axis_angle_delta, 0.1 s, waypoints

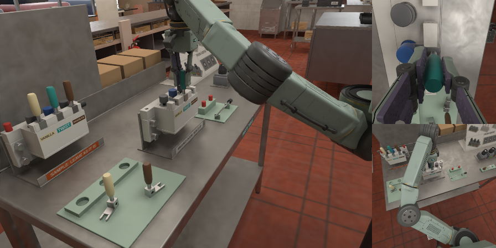R 716 88 215, 0 0 -100, -99 -13 0, 19. Base. Camera 236 731 481, 53 -71 -47, -81 -58 -3

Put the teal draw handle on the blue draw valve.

position: 0.4 0.1 -0.1; rotation: 0.75 -0.47 -0.47 0.3; gripper: 0.8
base: 0.0 0.0 0.0
